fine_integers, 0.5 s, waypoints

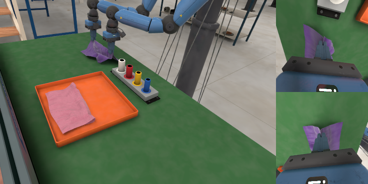R 530 -336 88, 4 0 -100, -98 -21 -4, 2. L 482 -115 88, 4 0 -100, 98 21 4, 2. Base. Camera 847 871 569, -42 -69 -60, -89 45 10
52959,-33629,8843,-24161,19600,-501,224,48243,-11466,8766,19628,24171,435,227,0,0,0

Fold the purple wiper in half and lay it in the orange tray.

54964,-28616,17562,-22447,18527,-2743,0,50620,-6632,17536,18624,22695,3278,0,-1,3,3
